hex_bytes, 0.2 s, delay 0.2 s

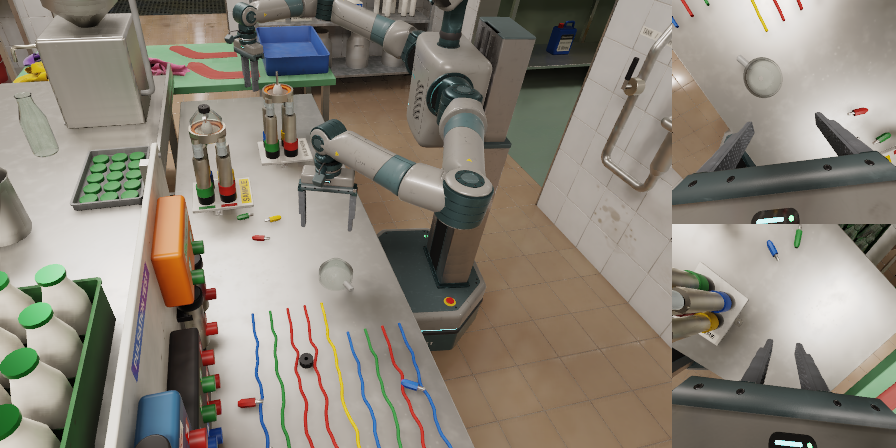R -301 710 1685, 0 100 0, -69 0 73, 41. L 3 769 935, 0 100 1, -99 0 11, 114. Base. Camera 888, 2 64 77, 100 -4 0

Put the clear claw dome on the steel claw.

800800800800800800AE28FB7858738017F381C1C7800800800
